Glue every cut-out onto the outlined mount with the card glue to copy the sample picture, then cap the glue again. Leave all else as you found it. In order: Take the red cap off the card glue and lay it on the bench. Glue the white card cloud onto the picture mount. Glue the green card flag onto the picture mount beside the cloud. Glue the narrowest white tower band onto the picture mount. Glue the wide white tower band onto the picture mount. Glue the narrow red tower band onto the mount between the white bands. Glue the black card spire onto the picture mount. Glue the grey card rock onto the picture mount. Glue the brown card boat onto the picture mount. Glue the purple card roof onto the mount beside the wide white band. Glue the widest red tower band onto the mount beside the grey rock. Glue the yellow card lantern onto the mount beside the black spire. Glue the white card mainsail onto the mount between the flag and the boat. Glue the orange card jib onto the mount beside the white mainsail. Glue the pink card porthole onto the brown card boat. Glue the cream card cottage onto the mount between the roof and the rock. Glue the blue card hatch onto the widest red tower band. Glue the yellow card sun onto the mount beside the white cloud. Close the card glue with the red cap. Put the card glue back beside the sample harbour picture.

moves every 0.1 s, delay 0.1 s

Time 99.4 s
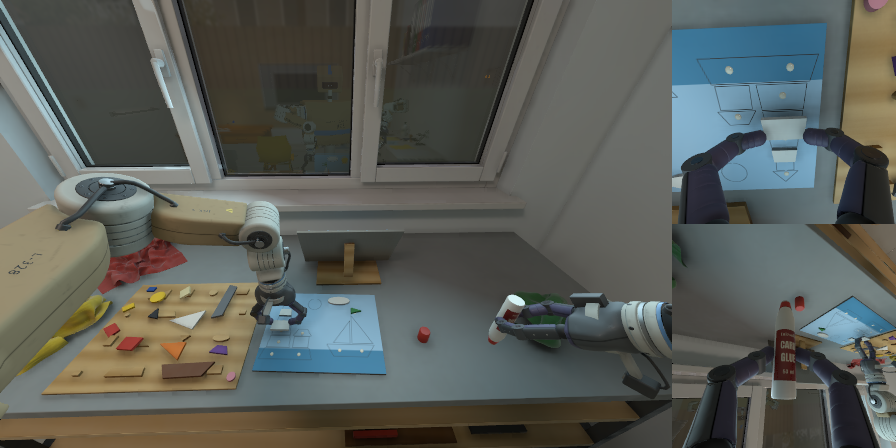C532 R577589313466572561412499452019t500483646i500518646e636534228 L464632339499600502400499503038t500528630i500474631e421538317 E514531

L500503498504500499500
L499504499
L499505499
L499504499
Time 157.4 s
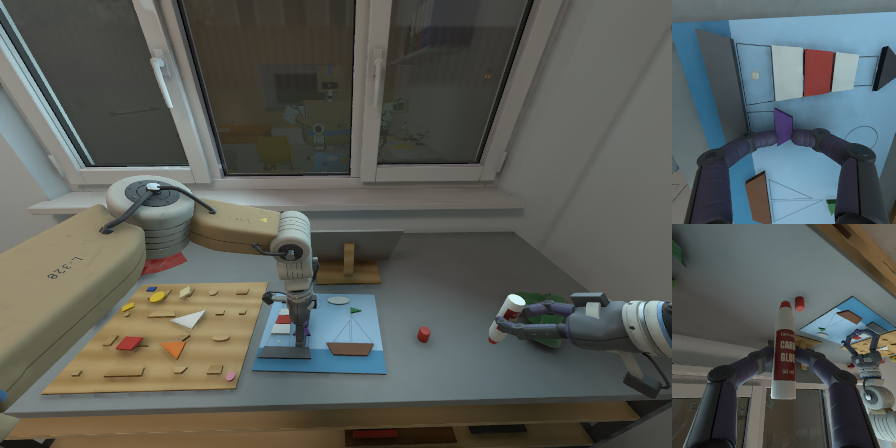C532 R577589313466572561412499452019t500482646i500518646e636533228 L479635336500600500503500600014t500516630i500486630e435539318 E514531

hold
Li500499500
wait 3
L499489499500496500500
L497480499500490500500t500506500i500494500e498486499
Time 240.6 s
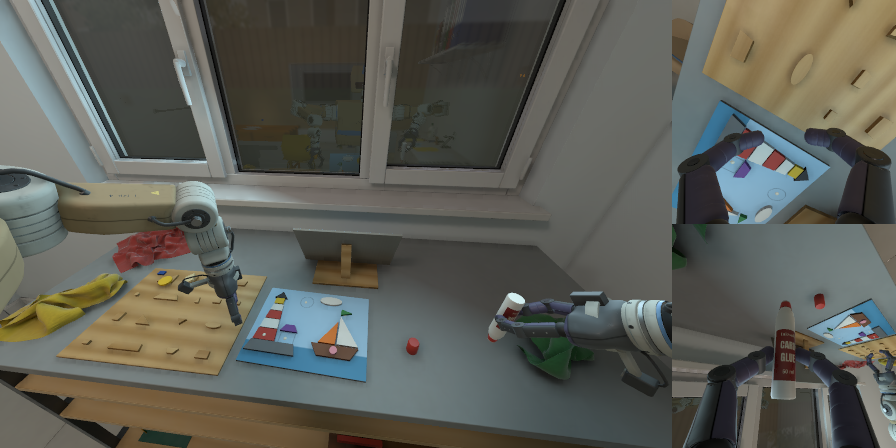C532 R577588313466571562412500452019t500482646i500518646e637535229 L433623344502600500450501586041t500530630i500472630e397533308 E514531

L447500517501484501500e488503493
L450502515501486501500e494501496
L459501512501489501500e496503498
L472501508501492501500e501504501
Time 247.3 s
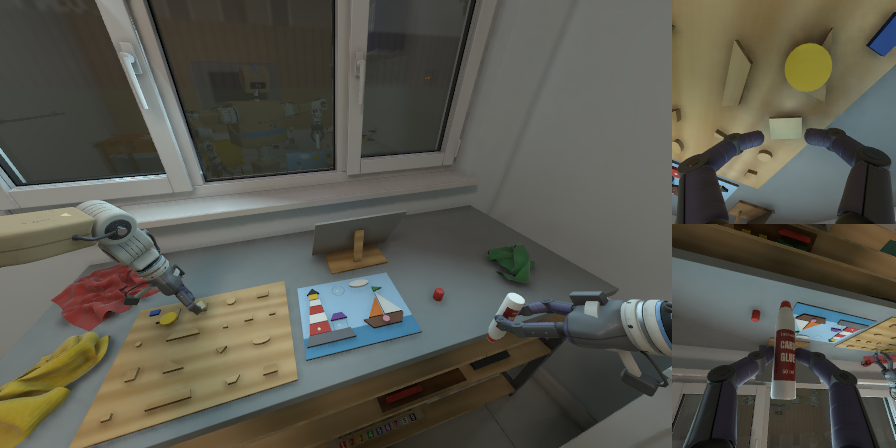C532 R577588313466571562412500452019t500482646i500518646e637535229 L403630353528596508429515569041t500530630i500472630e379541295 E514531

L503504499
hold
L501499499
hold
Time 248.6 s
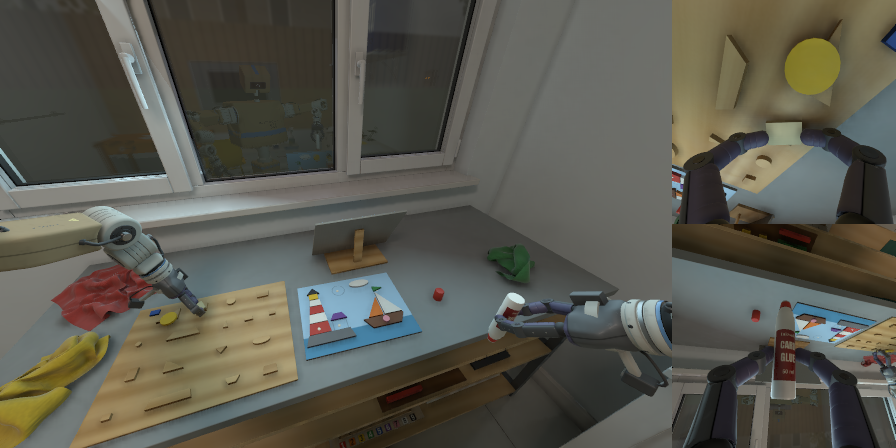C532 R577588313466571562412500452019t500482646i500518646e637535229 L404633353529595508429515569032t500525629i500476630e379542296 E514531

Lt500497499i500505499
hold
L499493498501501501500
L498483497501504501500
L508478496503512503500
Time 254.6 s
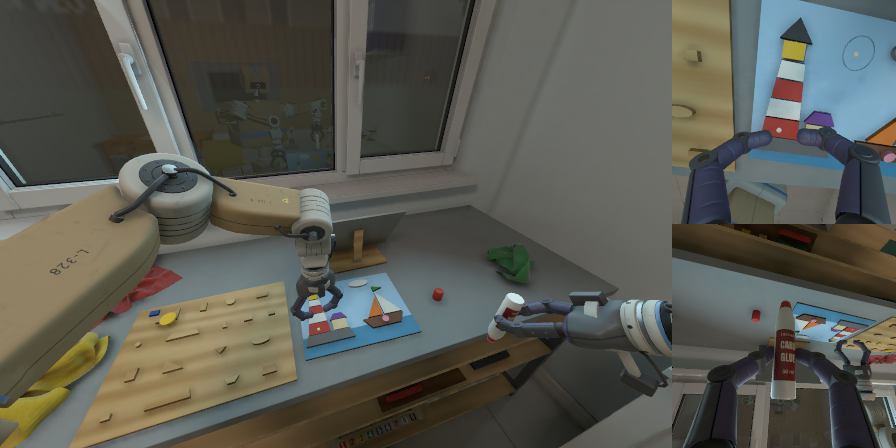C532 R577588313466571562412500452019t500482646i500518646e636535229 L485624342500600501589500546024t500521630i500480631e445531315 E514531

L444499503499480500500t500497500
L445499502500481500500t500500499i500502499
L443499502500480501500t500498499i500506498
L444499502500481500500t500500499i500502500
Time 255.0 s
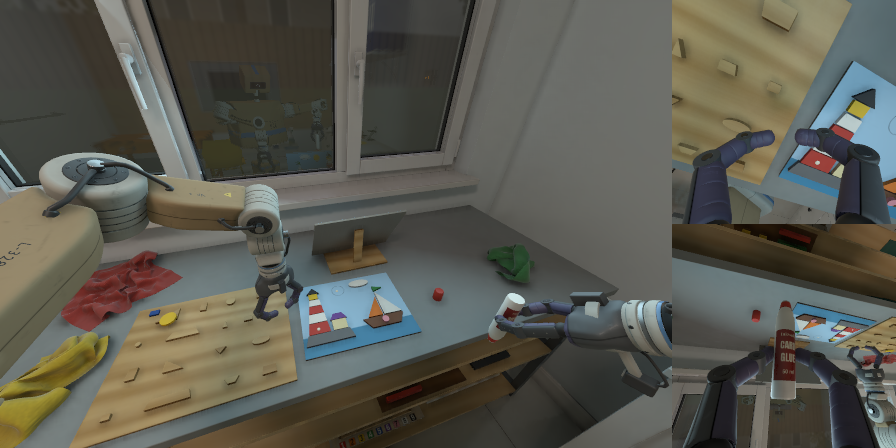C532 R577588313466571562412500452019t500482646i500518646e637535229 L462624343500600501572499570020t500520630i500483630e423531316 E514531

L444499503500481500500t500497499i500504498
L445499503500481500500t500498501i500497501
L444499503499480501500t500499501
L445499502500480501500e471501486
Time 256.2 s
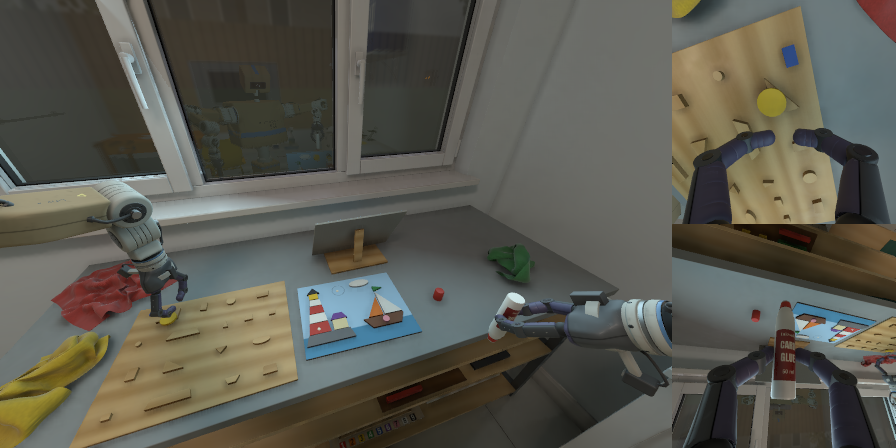C532 R577588313466571562412500452019t500482646i500518646e637535229 L391624348500600500492500600018t500518630i500483630e383535299 E514531

L461504501500485500500
L472503501500490500500
L480502500500493501500
L490500500501496501500
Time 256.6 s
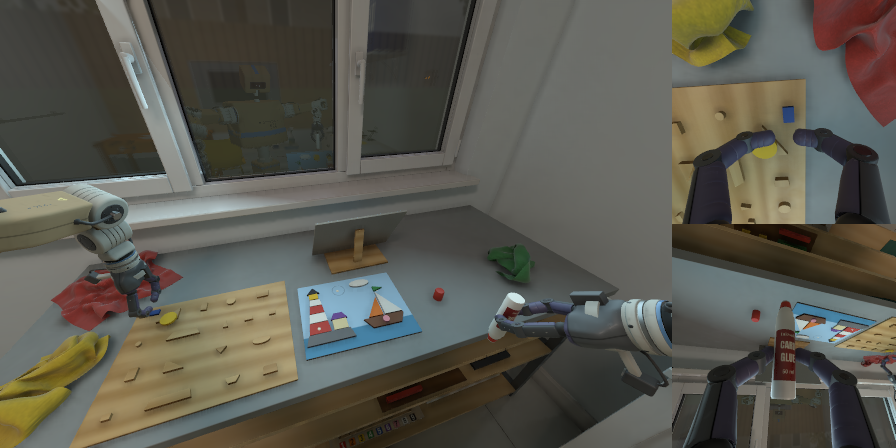C532 R578588313466571562412500452019t500482646i500518646e637535229 L376626349501600500473501596018t500518630i500483630e382538298 E514531

L496500500501498501500
L499499499
L500498499
hold
hold
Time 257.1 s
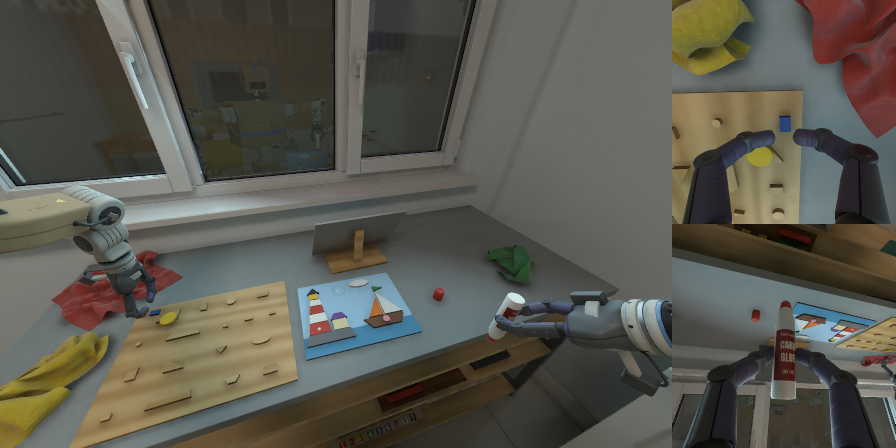C532 R577588313466571562412500452019t500482646i500518646e637535229 L374627350500600500470500596018t500518630i500483630e382539299 E514531

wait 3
L503498499
hold
L502498498
hold
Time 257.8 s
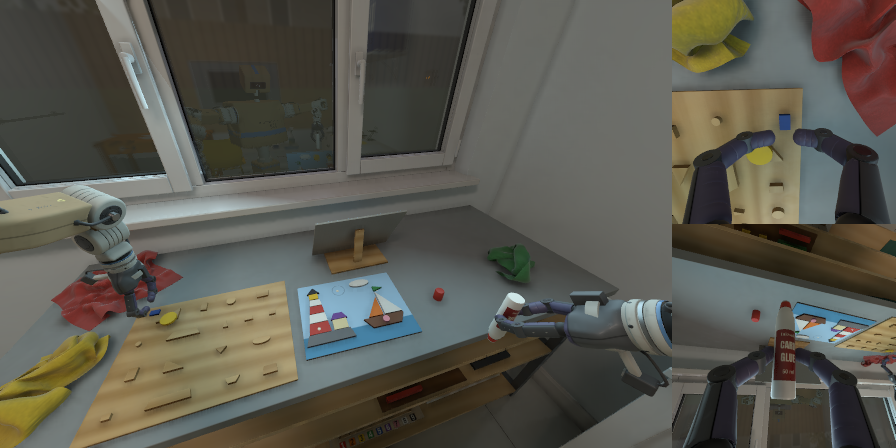C532 R577588313466571562412500452019t500482646i500518646e637535229 L374627350500600500471500596018t500518630i500483630e382539299 E514531

hold
L501506499
L501513500
L500514499
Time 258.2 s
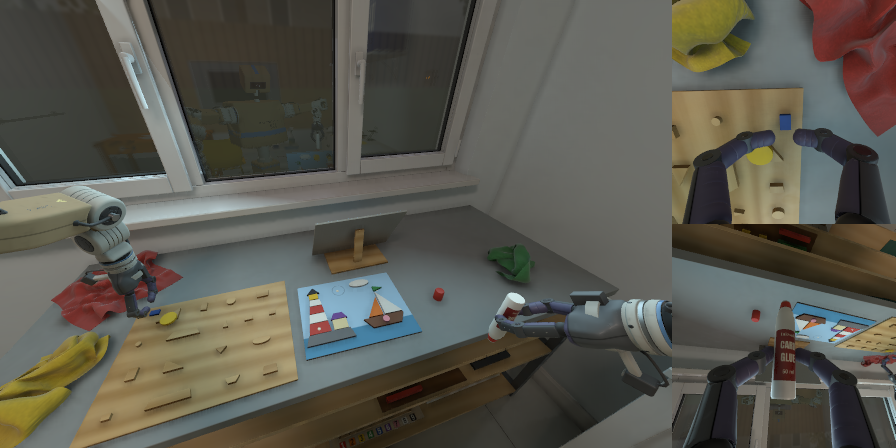C532 R577588313466571562412500452019t500482646i500518646e637535229 L375628350500600500471500596018t500518630i500483630e382539299 E514531

L500511499
L500507498
L501504499
hold
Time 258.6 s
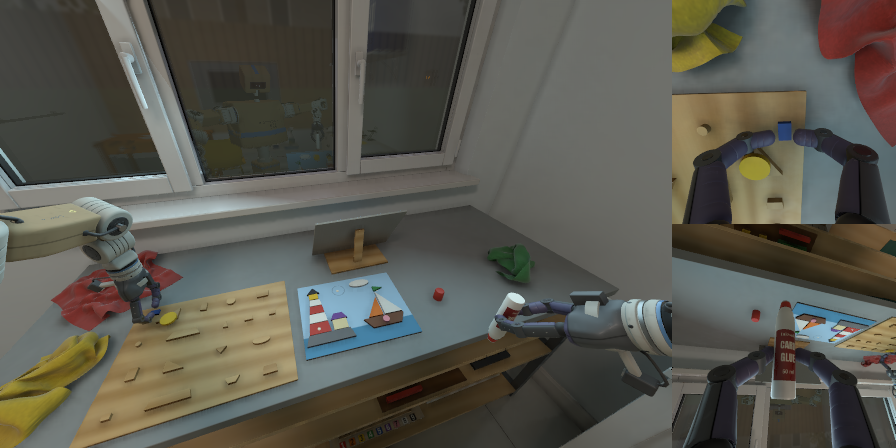C532 R577588313466571562412500452019t500482646i500518646e637535229 L375633350500600500471500596018t500518630i500483630e383542300 E514531

L501499499
Lt500495500i500505500
hold
Lt500495500i500505500
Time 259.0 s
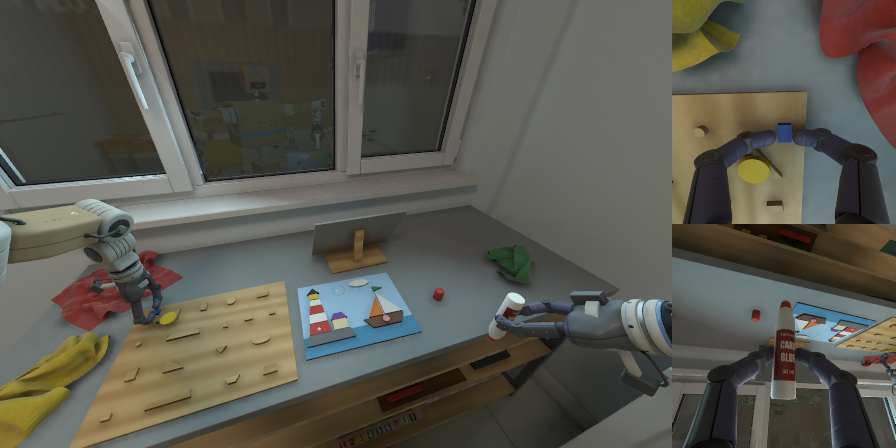C532 R577588313466571562412500452019t500482646i500518646e637535229 L375634350500600500471500596014t500515630i500485631e383543300 E514531

Lt500497500i500505500
Lt500501499i500501499
L500499498t500499498i500504497
Li500505497
Lt500496499i500505498
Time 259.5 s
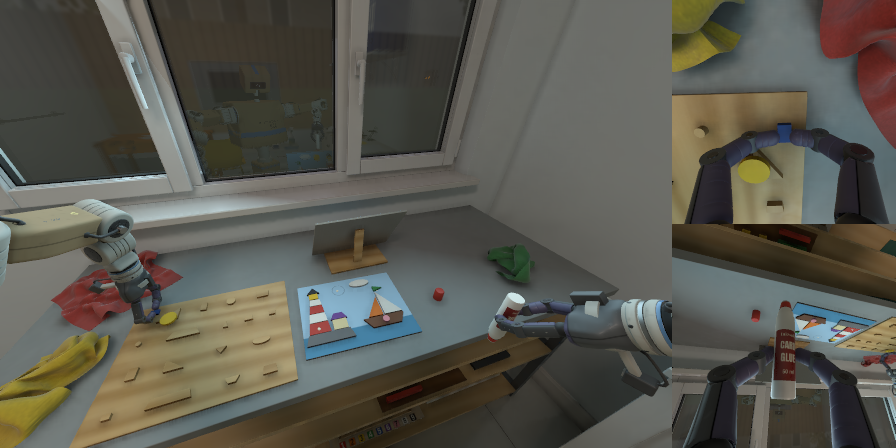C532 R577588313466571562412500452019t500482646i500518646e637535229 L375634350500600500471500596009t500514629i500488630e383543300 E514531

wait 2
L502487498500503500500t500497498
L506477498500506500500i500506497
L521474497500511500500
L537478495499517500500
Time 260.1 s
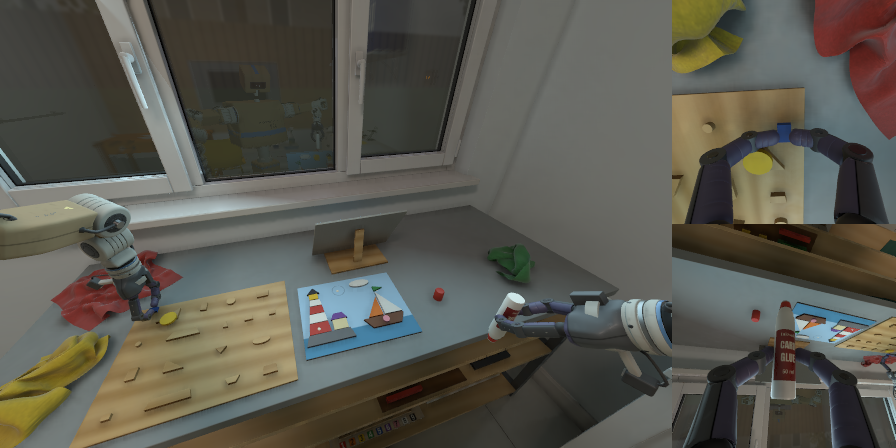C532 R577588313466571562412500452019t500482646i500518646e637535229 L376630350500600500474500597009t500514630i500488631e382540299 E514531

L549486494499520500500
L555493493500522500500
L557497493500523500500
L556498492500522499500
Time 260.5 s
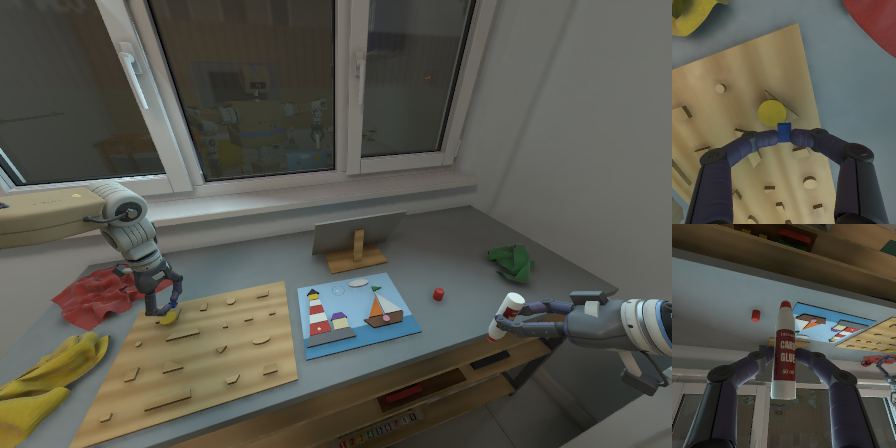C532 R577588313466571562412500452019t500482646i500518646e637535229 L394624348500600500502500600009t500514630i500488631e382536298 E514531

L557499492499522499500
L555499493499522499500
L556499493500522499500e528493518
L556498493500522499500e530495518
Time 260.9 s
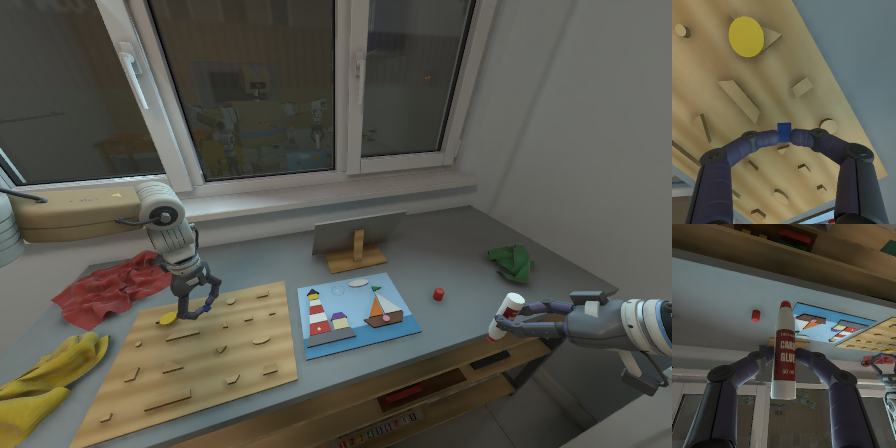C532 R577588313466571562412500452019t500482646i500518646e637535229 L418624345499600500534500594009t500514630i500488631e390535304 E514531

L556498493500522499500e534496518
L555499493500521499500
L556499493500522500500
L555498493500522500500
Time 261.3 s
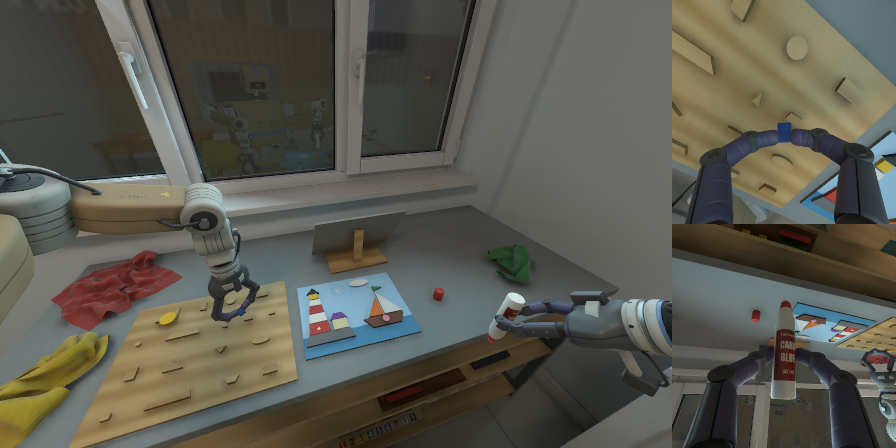C532 R577588313466571562412500452019t500482646i500518646e637535229 L441624342500600500562500578009t500514630i500488631e403532311 E514531

L555498494500522499500
L555499494500522499500
L555500493500522499500
L554501493500521499500
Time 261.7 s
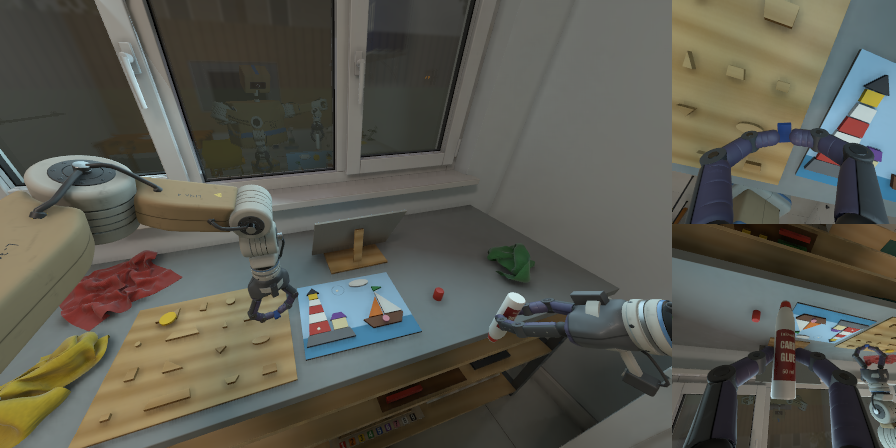C532 R577588313466571562412500452019t500482646i500518646e637535229 L468624339500600500586501551009t500514630i500488631e427532317 E514531

L548502494500519499500
L539504495500516499500
L526507496500511500500
L514508498501506500500
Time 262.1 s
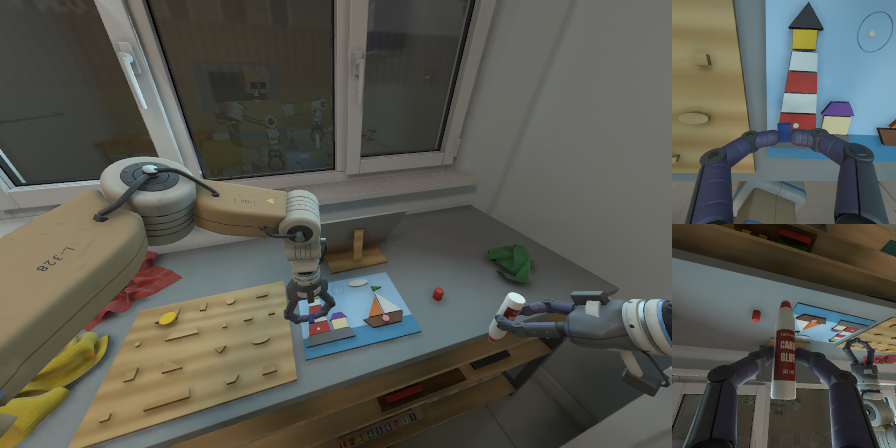C532 R577588313466571562412500452019t500482646i500518646e636535229 L485625337500600499596500529009t500514630i500488631e440533316 E514531

L505506499
L499503499
L498501499500500499500
hold
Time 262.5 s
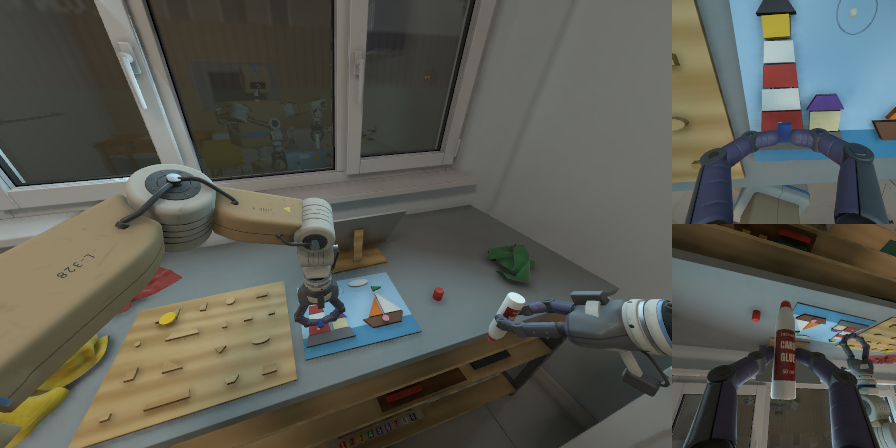C532 R577588313466571562412500452019t500482646i500518646e636535229 L489628337500600500597500524009t500514630i500488631e445535316 E514531

hold
hold
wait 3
L497499499
hold
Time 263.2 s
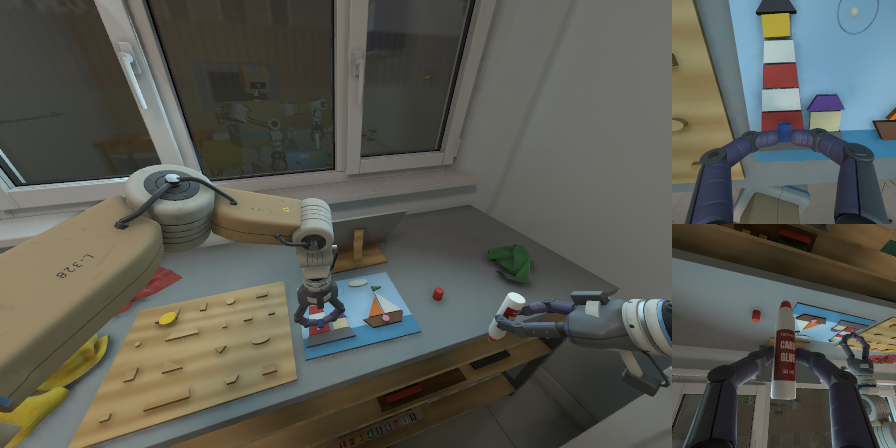C532 R577588313466571562412500452019t500482646i500518646e636535229 L489628337500600500597500523009t500514630i500488631e444535316 E514531

L497499499
hold
hold
L499501499
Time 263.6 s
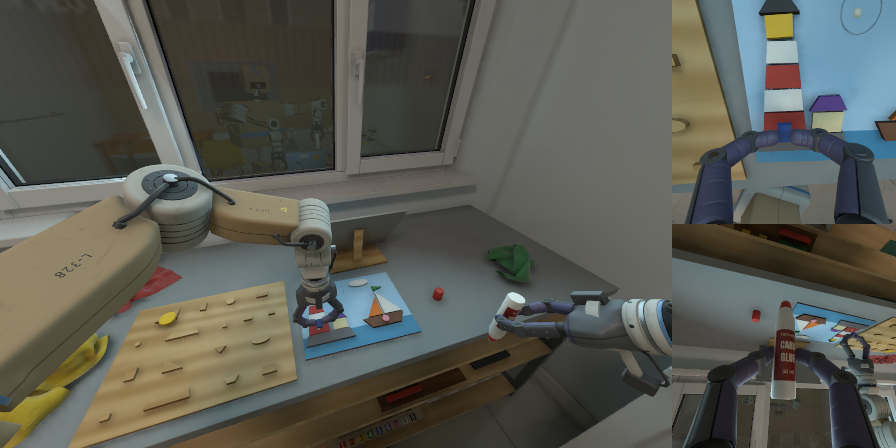C532 R577588313466571562412500452019t500482646i500518646e636535229 L488628337500600500597500523009t500514630i500488631e444535316 E514531

L499502499
L499503499
L499503499
L499505499
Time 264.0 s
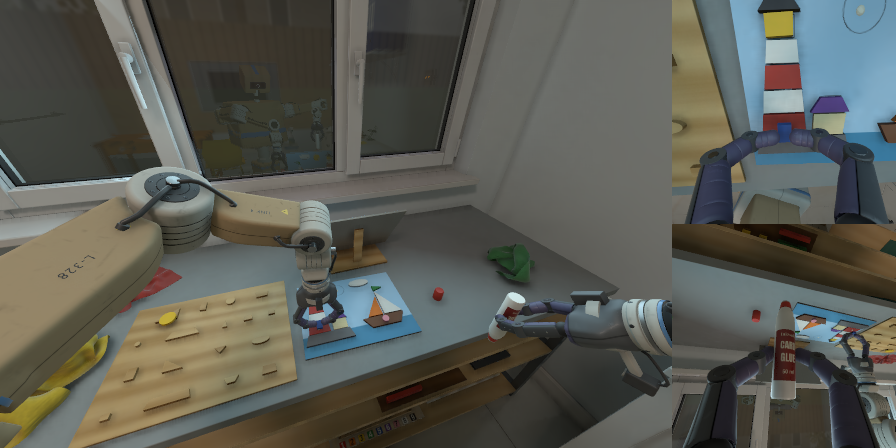C532 R577588313466571562412500452019t500482646i500518646e636535229 L489630337500600500597500524009t500514630i500488631e444536316 E514531

L499506499
L499505499
Li500504498
L499500499t500499499i500501499
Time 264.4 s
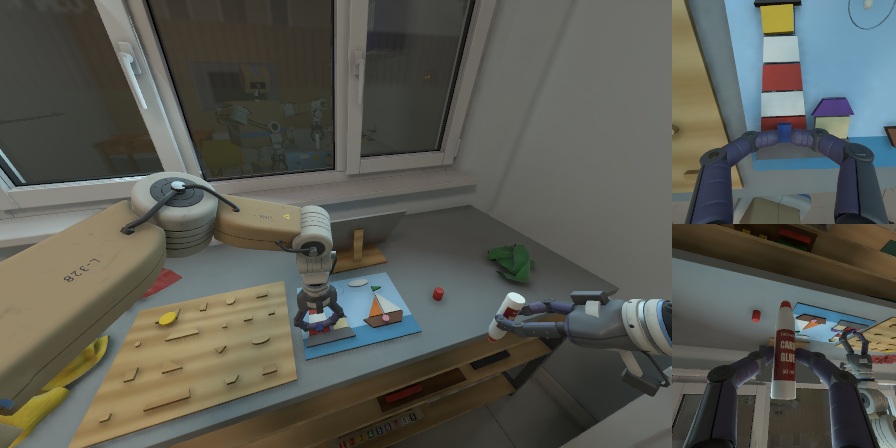C532 R577588313466571562412500452019t500482646i500518646e636535229 L489632337500600499597500523009t500514630i500488631e444538316 E514531

Lt500501500i500499500
Lt500504500i500497500
hold
Lt500502500i500497500
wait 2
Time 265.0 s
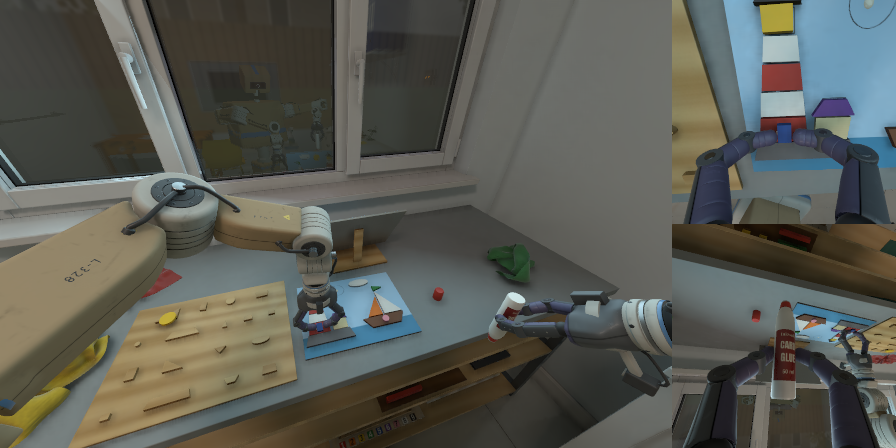C532 R577588313466571562412500452019t500482646i500518646e636535229 L489633337500600500597500523016t500517630i500485630e444538316 E514531

hold
L497488499500499500500
L494478500500496500500t500505500i500494500
L480476500500489500500t500512501i500487500
L463481501500483500500e468487501
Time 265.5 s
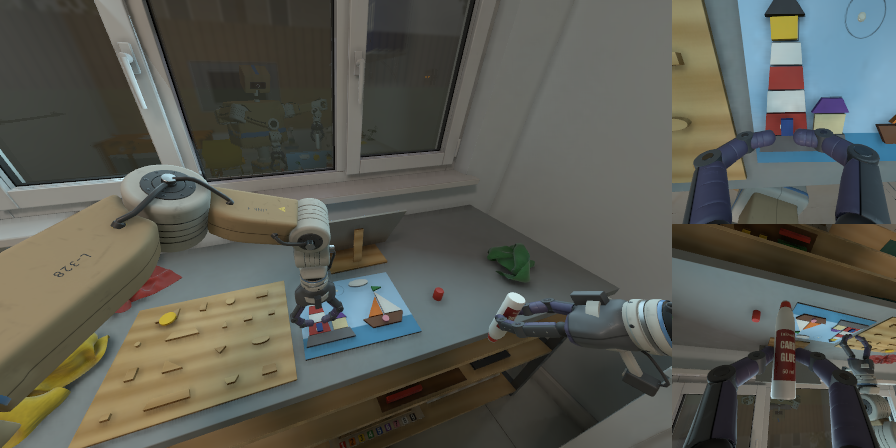C532 R577588313466571562412500452019t500482646i500518646e636535229 L487627337500600500596500528021t500519630i500482630e443535316 E514531

L451489502500480500500
L447495502500479500500
L446497503500478500500t500501499
L446498503499478501500
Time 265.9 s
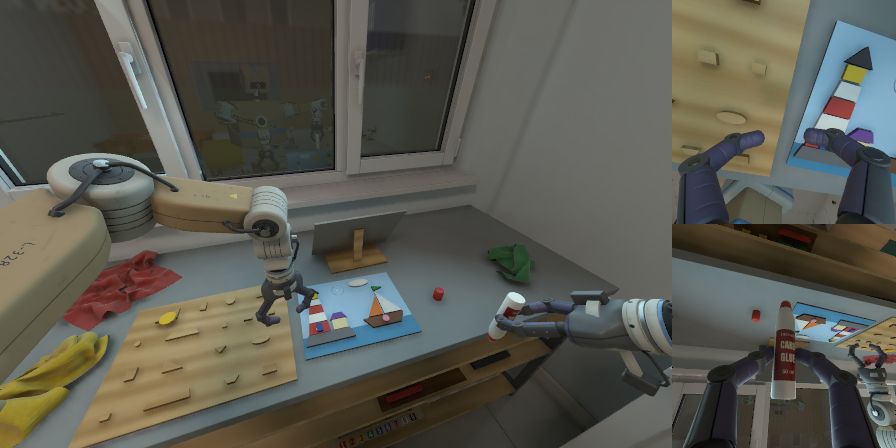C532 R577588313466571562412500452019t500482646i500518646e637535229 L467623339501600500584499555041t500529631i500472631e425531316 E514531

L446499502499478501500
L446499502500479500500
L446499503500479500500
L447499503500479500500
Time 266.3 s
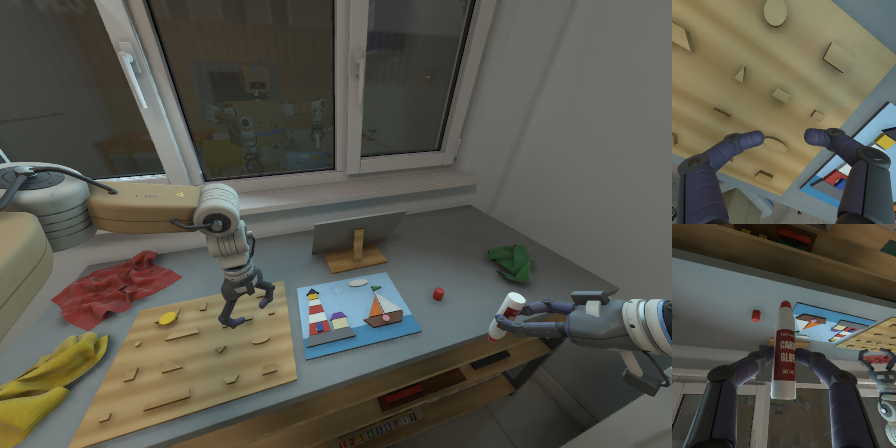C532 R577588313466571562412500452019t500482646i500518646e637535229 L444623340501600500562500578041t500529630i500471631e406532312 E514531

L447499503500479501500e468502484
L448499502500479501500e473501484
L446499502500479501500e474502483
L446499502500479500500e477503483
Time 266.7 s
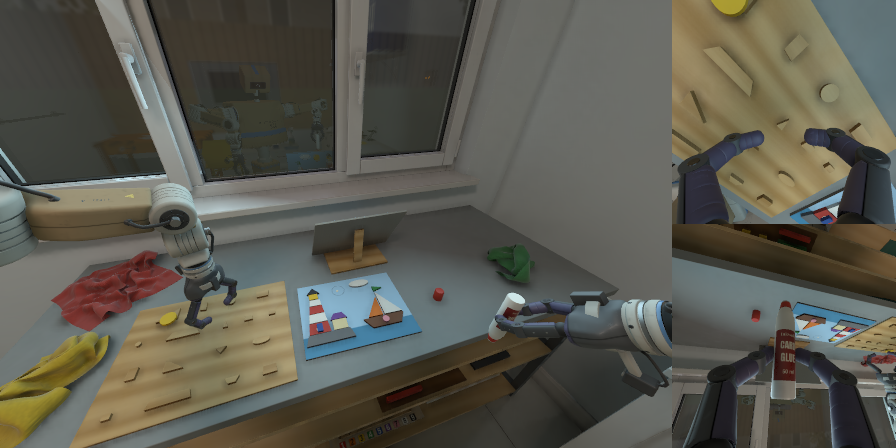C532 R577588313466571562412500452019t500482646i500518646e637535229 L422624342500600500535500594041t500529630i500471631e391534305 E514531

L448499503500479500500
L449499503500479501500
L453500502500481501500
L460501501501484501500
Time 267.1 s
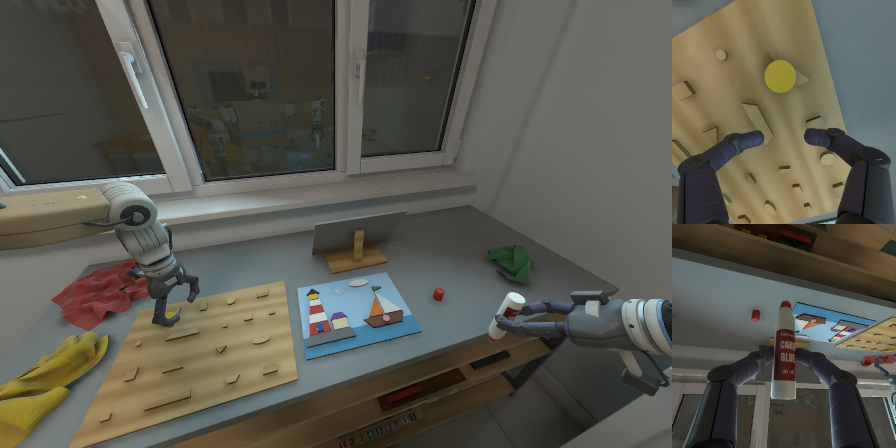C532 R577588313466571562412500452019t500482646i500518646e637535229 L400623344501600500505500600041t500529630i500471631e382535298 E514531

L471501501501489501500
L482501500500493501500
L491500500500496501500
L496499500
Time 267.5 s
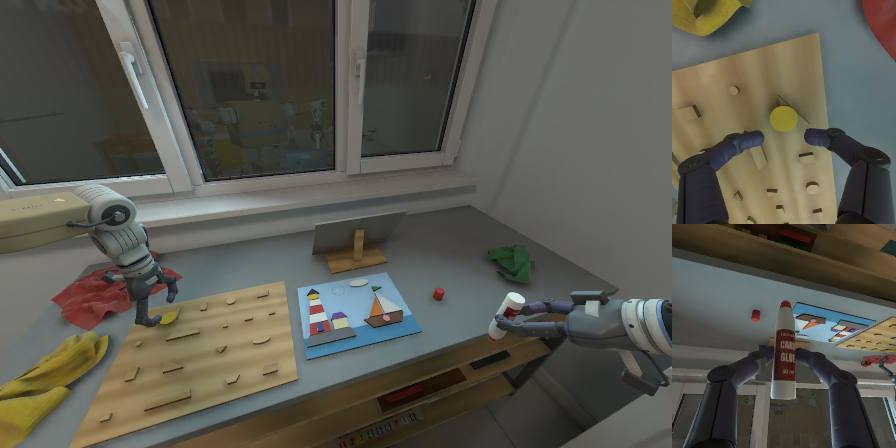C532 R577588313466571562412500452019t500482646i500518646e637535229 L389625344500600500489500599041t500529630i500471631e379537295 E514531

L498498499501499500500
hold
L501498499500500500500
hold
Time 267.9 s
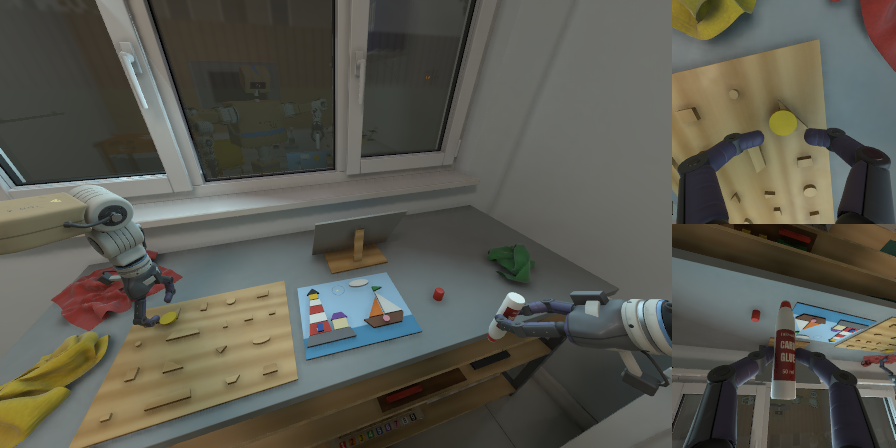C532 R577588313466571562412500452019t500482646i500518646e637535229 L388625344500600501488500599041t500529630i500471631e378537294 E514531

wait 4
L501498499
L502498499
hold
hold
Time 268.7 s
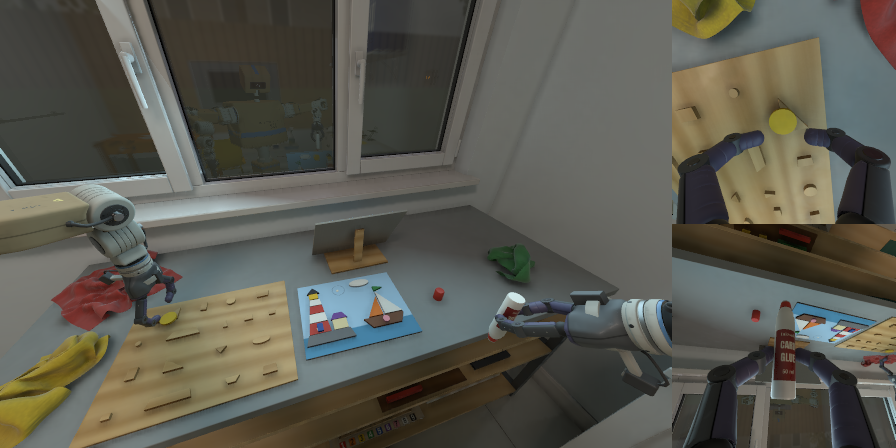C532 R577588313466571562412500452019t500482646i500518646e637535229 L388625345500600500488500599041t500529630i500471631e378537295 E514531

hold
L501506497500499500500
L501513497
L501514497
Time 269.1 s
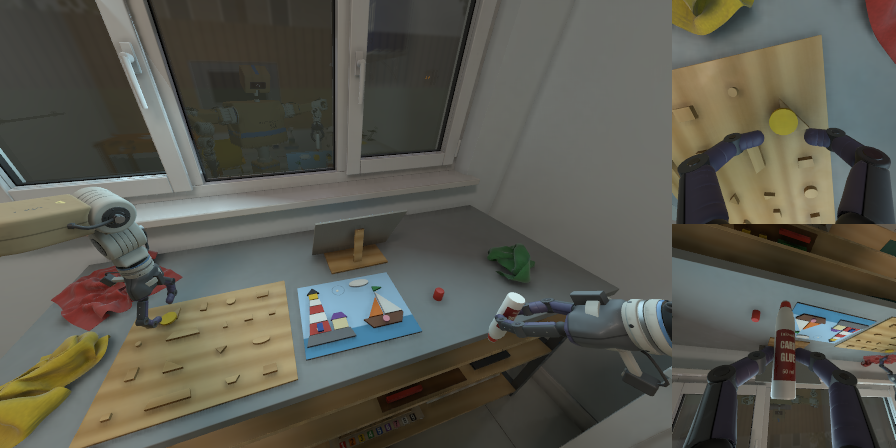C532 R577588313466571562412500452019t500482646i500518646e637535229 L389627344500600500487500599041t500529630i500471631e378538295 E514531

L500512498
Rt500523489i500470486 L500508499
L500505499
hold
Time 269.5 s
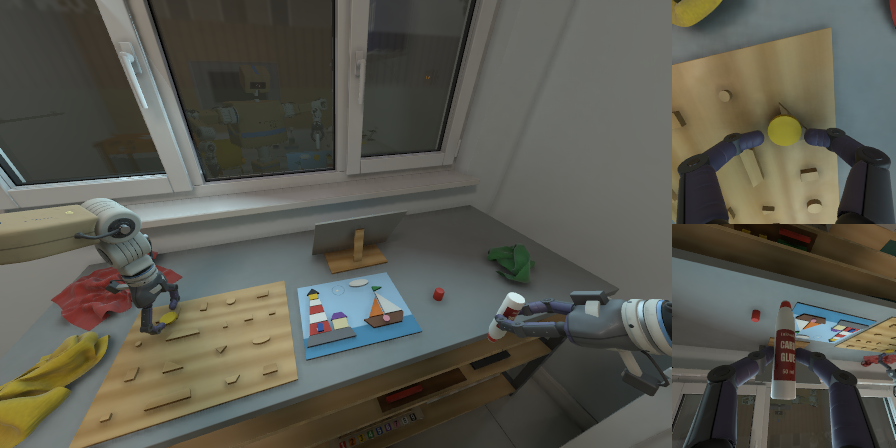C532 R577588313466571562412500452019t500483646i500518646e637535229 L389632344500600500487500599041t500529630i500471631e379540295 E514531

hold
hold
Lt500494500i500505500
hold
Li500505500
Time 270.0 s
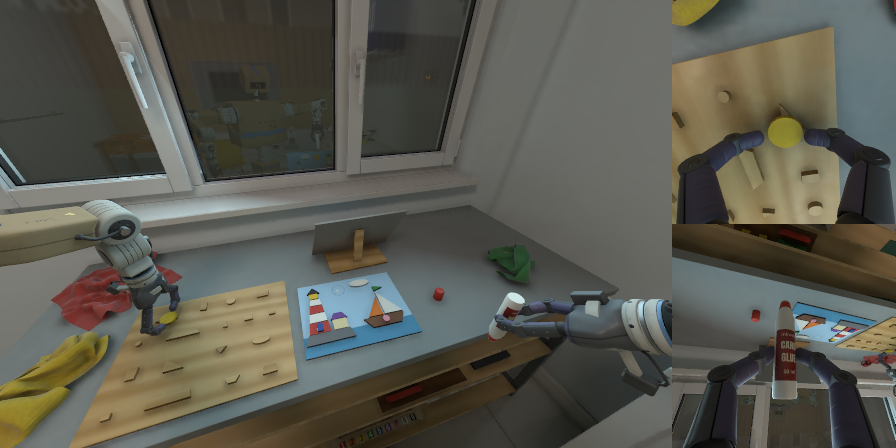C532 R577588313466571562412500452019t500483646i500519646e637535229 L389632344500600500487500599039t500528630i500472631e379540295 E514531

Lt500498500i500505500
Lt500503500i500501500
Lt500500499i500504498
Lt500499499i500505498
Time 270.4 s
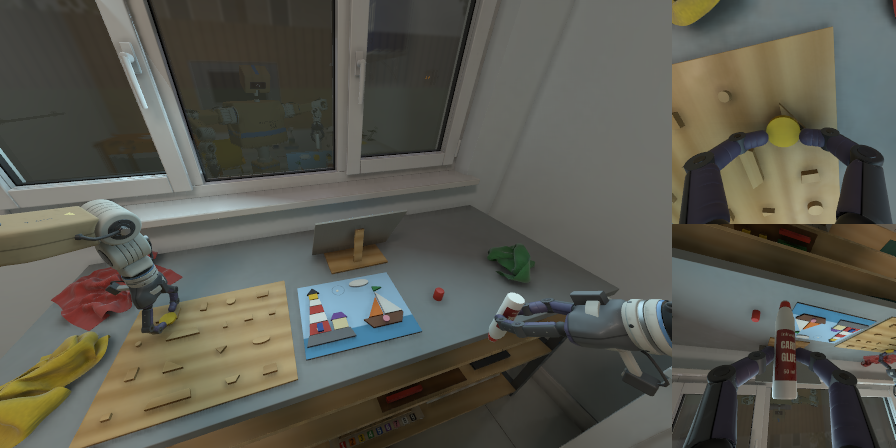C532 R577588313466571562412500452019t500483646i500519646e637535229 L388632344500600500487500599031t500524630i500476631e379540295 E514531

Lt500496499i500506498
hold
hold
Li500506498
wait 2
L502488499500499500500
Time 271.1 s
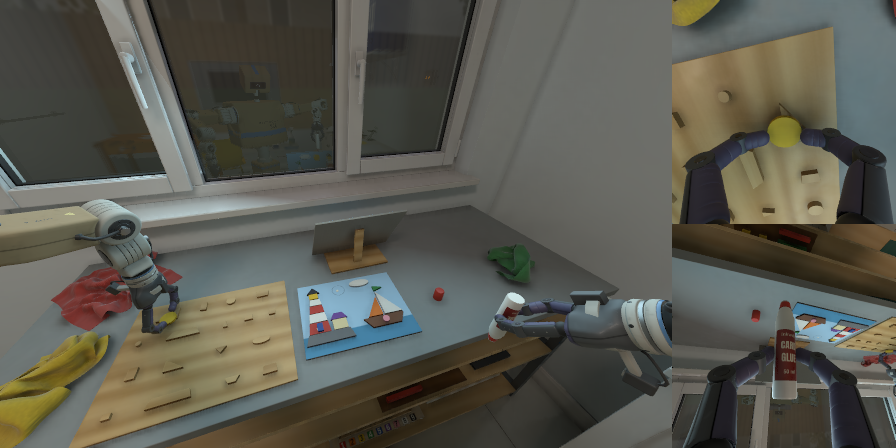C532 R577588313466571562412500452019t500483646i500519646e637535229 L388632344500600500487500599031t500525630i500477630e379540295 E514531

L506478501500496500500
L522478505500492500500
L540483510500488500500
L550491513500486501500
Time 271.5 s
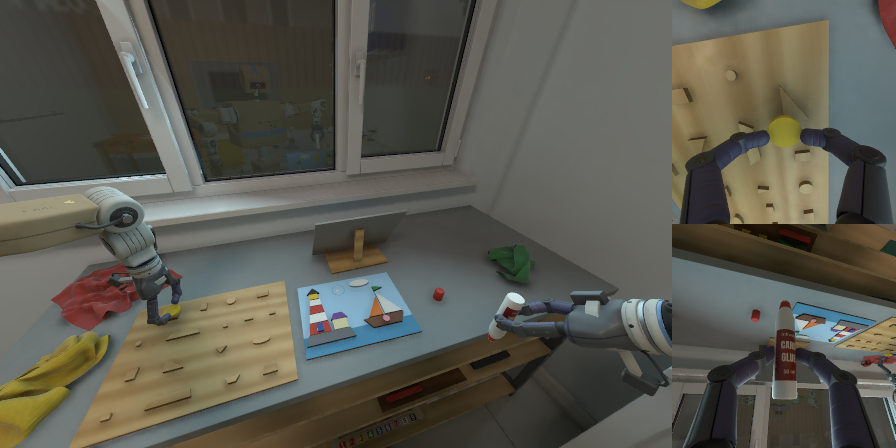C532 R578588313466571562412500452019t500483646i500519646e637535229 L395625346500600500479500598031t500525630i500477630e380538296 E514531

L552496513500485500500e533495525
L553498513500485500500e535493525
L553498513500486499500e540495524
L553501513500486499500
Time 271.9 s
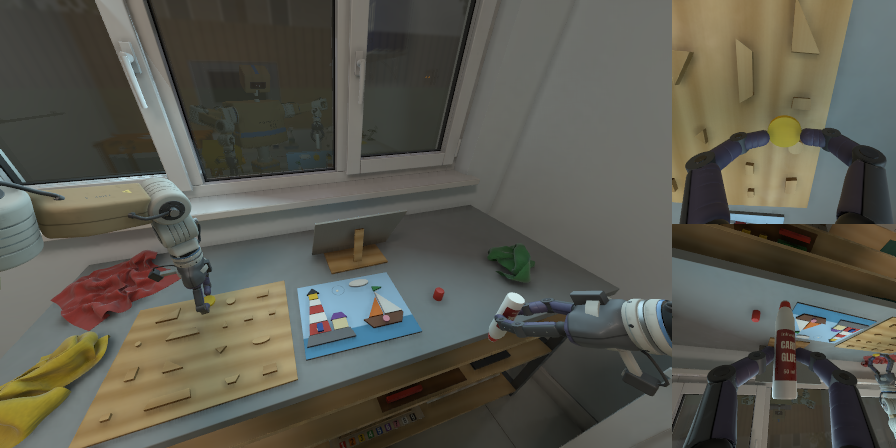C532 R577588313466571562412500452019t500483646i500519646e637535229 L417624352499600500459500591031t500525630i500477630e392536305 E514531

L549504512500486500500
L539503510500489500500
L526502506501492499500
L514501503501496499500
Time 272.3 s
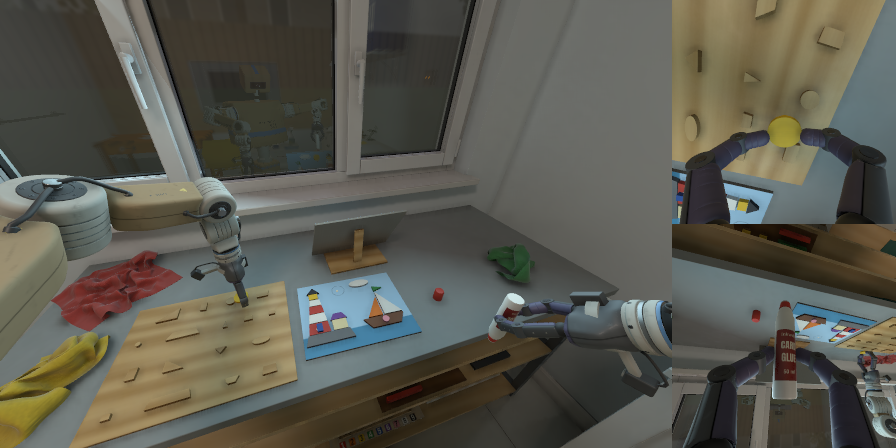C532 R577588313466571562412500452019t500483646i500519646e637535228 L436626357500600500442500582031t500525630i500477630e409537314 E514531

hold
hold
hold
hold
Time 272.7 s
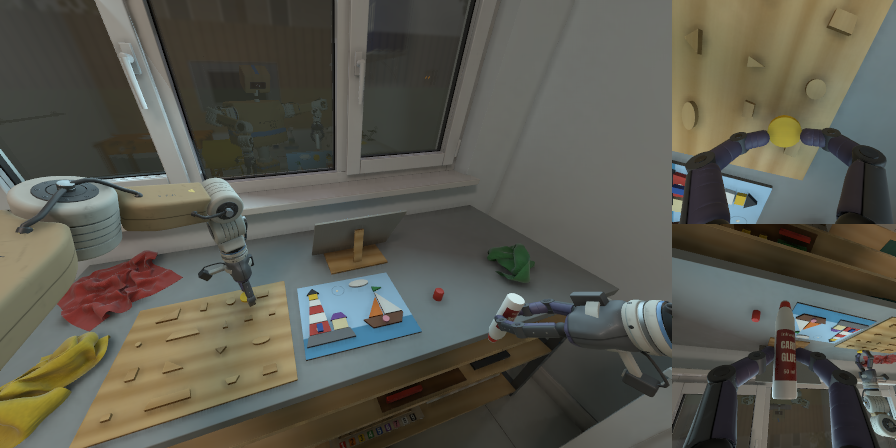C532 R577588313466571562412500452019t500483646i500519646e637535229 L438626357500600500441500581031t500525630i500477630e410538314 E514531

Rt500521490i500469484
L498499499
hold
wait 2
B500500496
